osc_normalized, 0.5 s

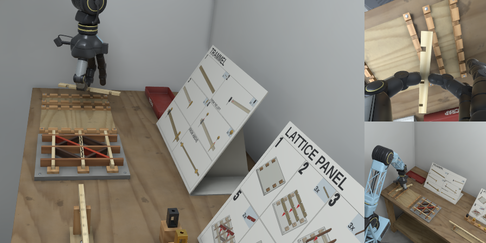R 629 -11 65, 1 1 -100, 61 80 1, 12, tips 0 -20 158, 30 95 176, 0 16 160, -30 95 176. Camera 115 -1386 569, 51 78 -38, 86 -50 11

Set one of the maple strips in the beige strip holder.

[0.059, -0.166, 0.006, -0.011, 0.010, -0.565, 1.00, 0.000, 0.000, 0.000, 0.000, 0.000, 0.000, 0.000, 0.000, 0.000, 0.000, 0.000, 0.000]
